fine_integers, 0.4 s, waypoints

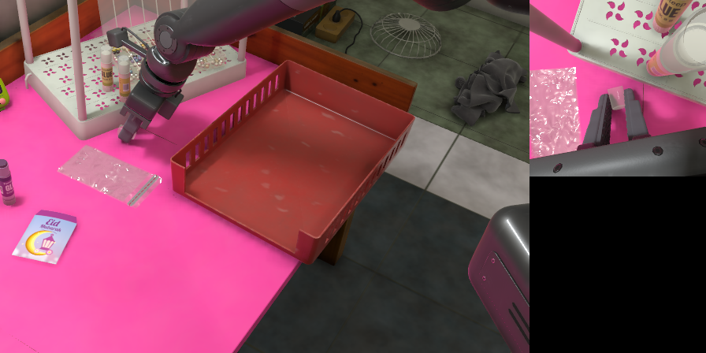R 718 426 17, 20 35 -92, 86 -51 0, 19. Camera -167 520 766, 68 -26 -68, -26 -96 11
71847,42625,1749,-25151,-14227,-5250,1851

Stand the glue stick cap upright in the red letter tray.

71527,42178,3485,-25401,-13666,-4725,1251
